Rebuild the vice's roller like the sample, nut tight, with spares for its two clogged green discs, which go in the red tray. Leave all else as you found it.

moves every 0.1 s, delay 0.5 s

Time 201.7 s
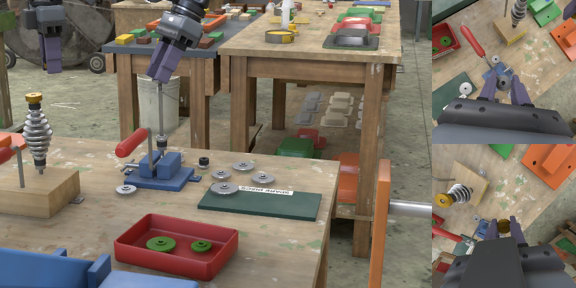C519 R417571574500600500453500588027e370469618 L471574565457587475450500586032e556503534

L500508500
L500508500
L500506499
L500504500
L500502500
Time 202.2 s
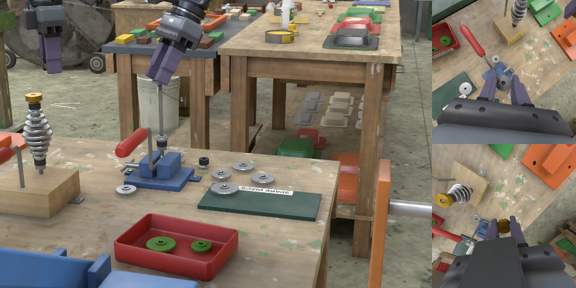C519 R417571574500600500453500588027e370469618 L471575565457587475450500587032e556503534

hold
hold
L500508500
L500519500
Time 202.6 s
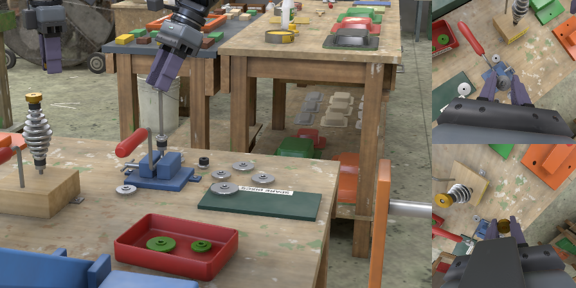C519 R417571574500600500453500588027e370469618 L471578565457587475450500586032e557505534

L500534500
L500543500500500501500
L501540501
L501530500
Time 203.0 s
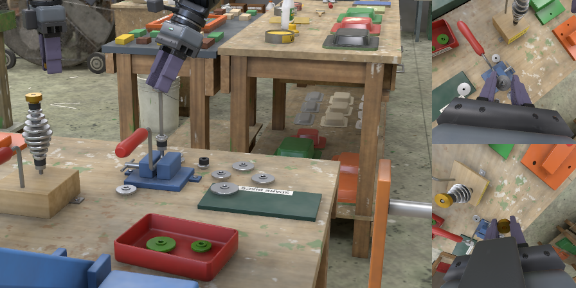C519 R417571574500600500453500588027e370469618 L470578565457587475450500586032e557505535

L500519500
L500510500500500500514
L500504500
hold
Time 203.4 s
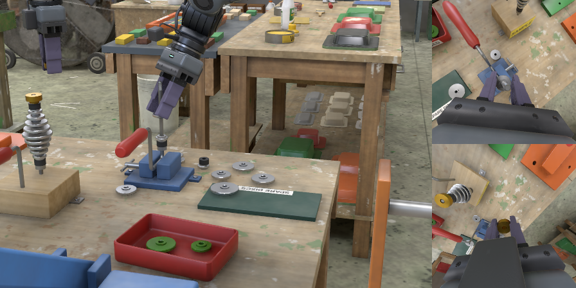C519 R417571574500600500453500588027e370469618 L471594565457587475450500586032e560511537

hold
L500500500
hold
hold
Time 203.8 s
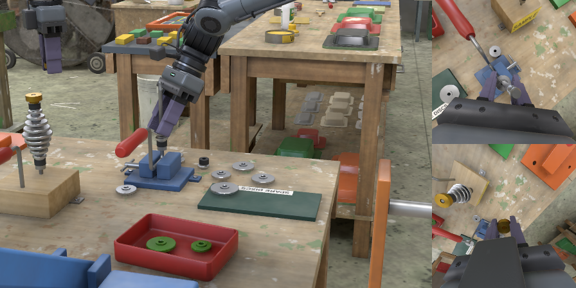C519 R417571574500600500453500588027e370469618 L471601565457587475450500586032e561514538

L505498502
L511496505
L523497505
L532500504500500500510e523490494
L538510500
L538520496
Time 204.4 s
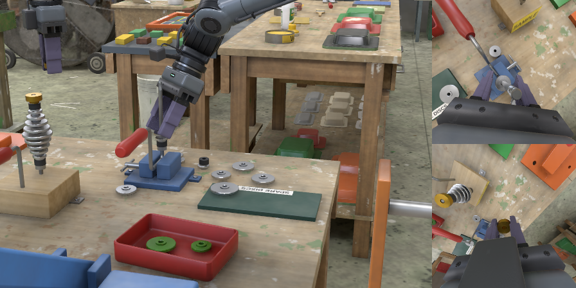C519 R417571574500600500453500588027e370469618 L471601566457587475450500586046e561514538

L534527495e526500501
L530531495e531513509
L524529497e530518513
L519523498e523515512
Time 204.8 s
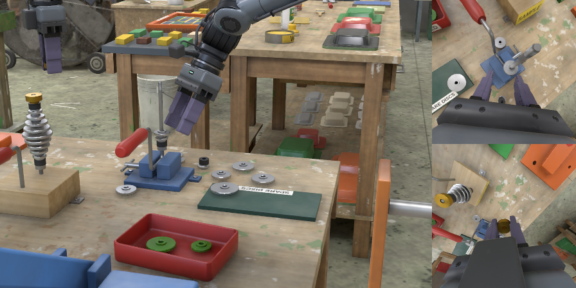C519 R417571574500600500453500588027e370469618 L482601567457586475450500586046e567512536

L511515499e515511509
L506509500e510508507
L503504500
hold
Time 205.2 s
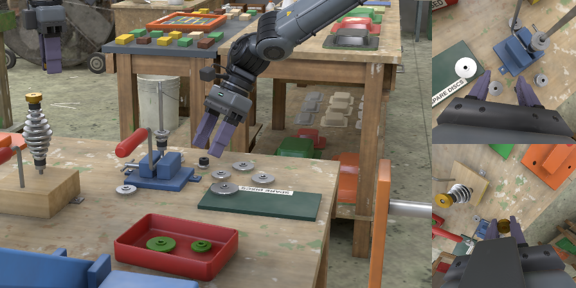C519 R417571574500600500453500588027e370469618 L497613565457587475450500586056e580512537

hold
L499500500
L499501500
L500506500e501505503
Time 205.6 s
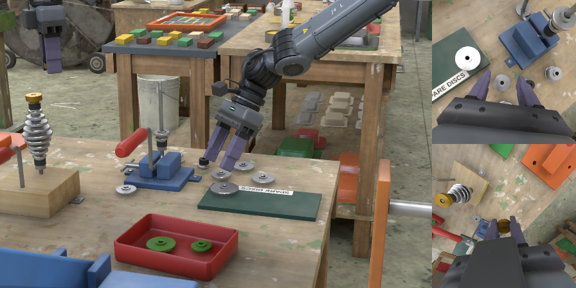C519 R417571574500600500453500588027e370469618 L501619565457587475450500586056e587517542

L500510500e503509506
L500511500e503510507
L500510500e503508507
Le502505504
L500502500
